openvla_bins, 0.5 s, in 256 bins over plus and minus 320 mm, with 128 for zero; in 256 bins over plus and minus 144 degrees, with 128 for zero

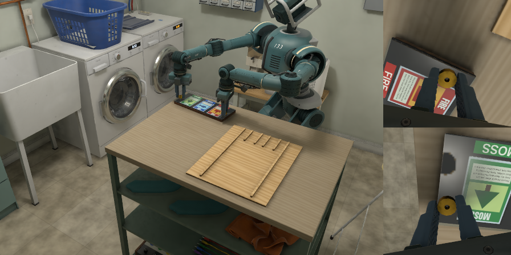R -58 -170 1832, 1 84 54, 95 16 -26, 24. L 160 -77 1687, 0 84 54, -42 49 -77, 23. Base. Camera 875, 1 -85 -53

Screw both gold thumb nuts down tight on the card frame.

128 128 128 128 101 110 78 128 128 128 128 101 110 77 128 128 128
